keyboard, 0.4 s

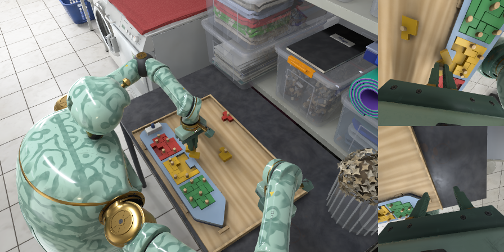R 178 849 400, -1 100 0, 46 0 -89, 60. L -50 909 720, 0 100 0, -79 0 -61, 10. Base. Camera 1014, -5 74 67, 100 7 0

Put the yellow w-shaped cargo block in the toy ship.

L> a23 f7 s39 q35 x10
